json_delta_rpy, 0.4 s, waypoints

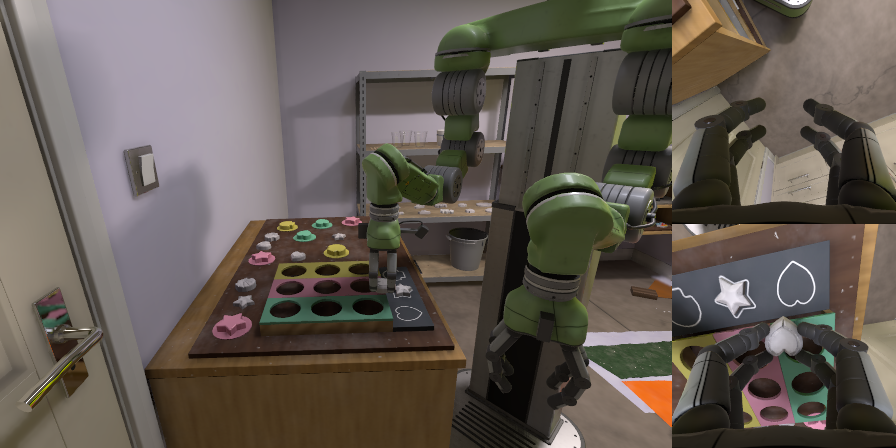R 456 -129 89, 1 0 -100, 76 65 0, 29, tips 19 -23 146, 18 23 146, -18 22 146, -18 -22 146. L 512 198 79, 0 0 -100, -33 94 0, 41, tips 19 29 146, 18 -29 147, -18 -30 147, -18 29 147. Base. Camera 963 310 456, -62 -72 -33, -75 66 -3

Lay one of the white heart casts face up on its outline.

{"right": {"position": {"x": -28.5, "y": 49.4, "z": -20.6}, "rotation": {"roll": 0.3, "pitch": 0.2, "yaw": 7.8}, "grip": 0.11, "thumb": {"thumb_x": -0.2, "thumb_y": 6.7, "thumb_z": -2.2}, "index": {"index_x": 0.0, "index_y": -11.5, "index_z": -3.5}, "middle": {"middle_x": 0.0, "middle_y": -9.0, "middle_z": -2.9}, "ring": {"ring_x": 0.0, "ring_y": 9.1, "ring_z": -3.0}}, "left": {"position": {"x": -0.1, "y": 0.1, "z": 0.0}, "thumb": {"thumb_x": 0.0, "thumb_y": 0.1, "thumb_z": 0.0}, "index": {"index_x": 0.0, "index_y": -0.3, "index_z": 0.1}, "middle": {"middle_x": 0.0, "middle_y": 0.3, "middle_z": 0.0}, "ring": {"ring_x": 0.0, "ring_y": -0.4, "ring_z": -0.1}}, "base": {"forward": 0.1, "left": 0.0, "turn_left": 0.0}}
